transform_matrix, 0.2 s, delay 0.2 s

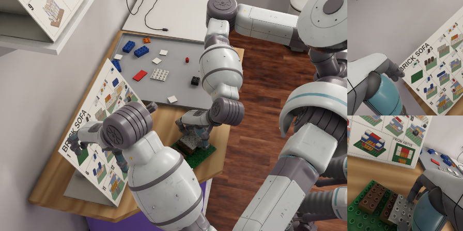R 482 236 28, 0 3 -100, 96 -28 -1, 33, tips 23 20 136, 25 91 132, 9 55 81. L 576 604 304, 0 0 -100, -100 0 0, 119, tips 21 14 152, 30 -130 154, 6 -130 154. Base. Camera 107 1064 1183, 32 -58 -75, -87 -49 1
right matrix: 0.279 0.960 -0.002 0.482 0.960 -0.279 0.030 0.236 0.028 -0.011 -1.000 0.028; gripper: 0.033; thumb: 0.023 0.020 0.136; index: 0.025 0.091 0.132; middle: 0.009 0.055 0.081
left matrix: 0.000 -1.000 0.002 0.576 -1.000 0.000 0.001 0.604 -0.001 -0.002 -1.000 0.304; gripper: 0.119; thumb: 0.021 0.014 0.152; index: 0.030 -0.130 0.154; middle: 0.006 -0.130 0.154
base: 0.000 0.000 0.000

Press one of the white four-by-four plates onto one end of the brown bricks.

right matrix: 0.275 0.961 -0.008 0.483 0.961 -0.275 0.014 0.235 0.011 -0.012 -1.000 0.030; gripper: 0.034; thumb: 0.022 0.020 0.137; index: 0.025 0.092 0.134; middle: 0.009 0.055 0.080
left matrix: 0.000 -1.000 0.000 0.579 -1.000 0.000 -0.001 0.605 0.001 0.000 -1.000 0.302
